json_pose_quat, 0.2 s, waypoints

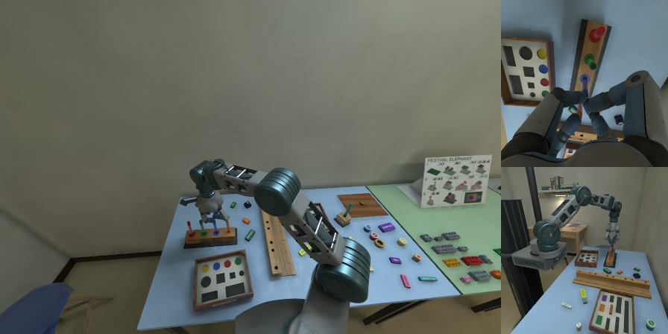R 490 288 932, 0 0 -100, 85 -53 0, 0, tips 0 -8 157, 21 0 124, 0 9 157, -21 0 125. Base. Camera 26 156 1570, 79 -6 -61, -8 -100 0
{"arm": {"position": [0.490, 0.288, 0.932], "rotation": [0.002, -0.876, -0.483, -0.001], "gripper": 0.000, "thumb": [0.000, -0.008, 0.157], "index": [0.021, 0.000, 0.124], "middle": [0.000, 0.009, 0.157], "ring": [-0.021, 0.000, 0.125]}, "base": [0.000, 0.000, 0.000]}

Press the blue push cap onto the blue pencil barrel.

{"arm": {"position": [0.490, 0.288, 0.923], "thumb": [0.000, -0.008, 0.156], "index": [0.021, 0.000, 0.125], "middle": [0.000, 0.007, 0.155]}}
